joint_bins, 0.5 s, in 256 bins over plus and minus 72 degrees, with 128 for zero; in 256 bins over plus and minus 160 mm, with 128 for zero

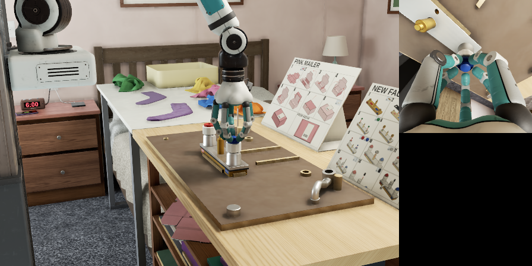R joints 21 39 112 0 28 85, 511 -171 128, 0 0 -100, -27 -96 0, 28, tips 0 -22 147, 21 -7 147, 12 18 147, -13 17 147, -22 -7 147. Torso joints 836. Base. Camera 5 -1262 457, 34 90 -26, 93 -36 -2

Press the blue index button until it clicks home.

128 126 128 128 129 128 48 128 128 128 128 128 128 128 128 128 128 128 128 131 129 128 128 128 128 128
